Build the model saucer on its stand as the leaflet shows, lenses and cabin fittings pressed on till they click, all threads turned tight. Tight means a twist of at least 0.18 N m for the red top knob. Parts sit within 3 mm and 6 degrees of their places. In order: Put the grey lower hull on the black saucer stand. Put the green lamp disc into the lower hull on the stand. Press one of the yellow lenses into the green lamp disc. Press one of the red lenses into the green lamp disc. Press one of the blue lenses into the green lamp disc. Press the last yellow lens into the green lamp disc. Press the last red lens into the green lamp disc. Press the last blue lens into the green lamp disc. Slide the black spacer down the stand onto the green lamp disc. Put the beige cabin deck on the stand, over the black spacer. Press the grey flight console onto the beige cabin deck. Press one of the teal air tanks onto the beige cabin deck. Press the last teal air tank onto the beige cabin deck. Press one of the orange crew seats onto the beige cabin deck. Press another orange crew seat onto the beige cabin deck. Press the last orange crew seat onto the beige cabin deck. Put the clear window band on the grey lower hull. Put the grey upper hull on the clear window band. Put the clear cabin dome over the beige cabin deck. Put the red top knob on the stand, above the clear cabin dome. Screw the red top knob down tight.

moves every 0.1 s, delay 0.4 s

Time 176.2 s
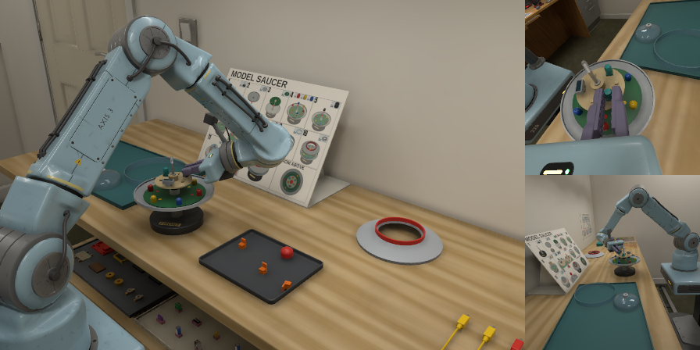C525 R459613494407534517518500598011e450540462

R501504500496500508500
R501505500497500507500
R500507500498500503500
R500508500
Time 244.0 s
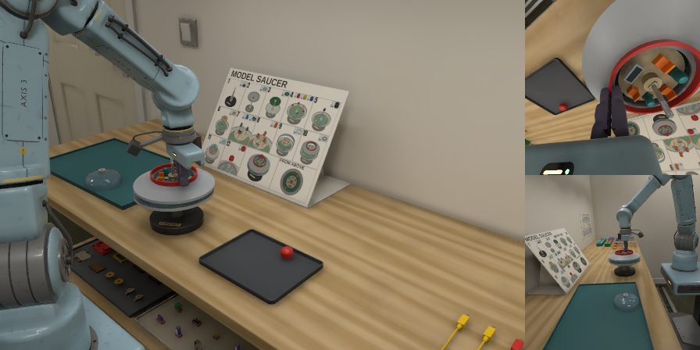C525 R460614478501600500446500584002e413513433

R500499501
R500496501
R500495500
R500496500
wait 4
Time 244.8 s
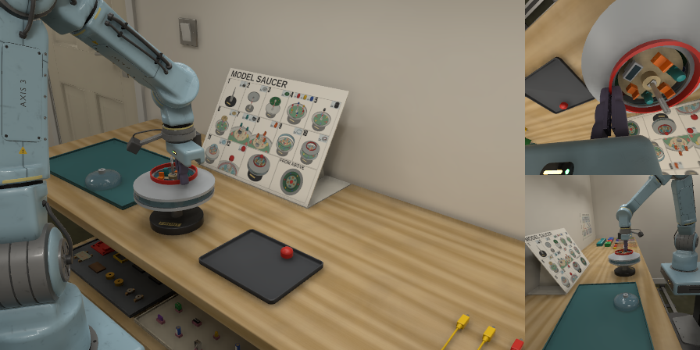C525 R460613479501600500446501584002e412513433

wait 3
R500500499
R499501499
R499503499
R500504500
R500504500
R500504500
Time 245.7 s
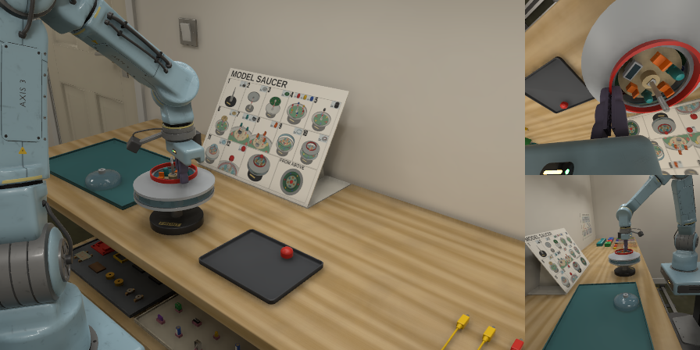C525 R460612479501600500446501584002e412513432

hold
hold
hold
hold
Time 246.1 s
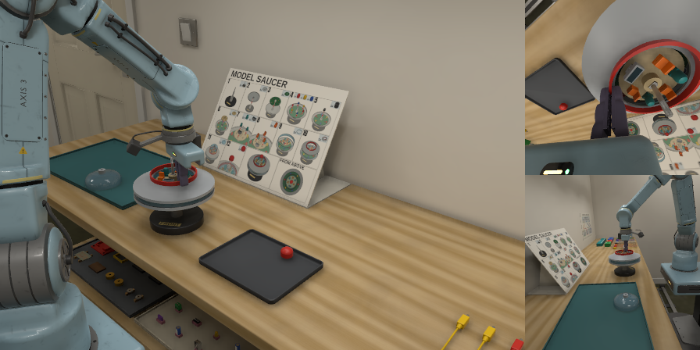C525 R460614478501600500446500584002e413513433

hold
R500499500
R500496501
R500495501
R500496500
R500498500
R500499500501500500500
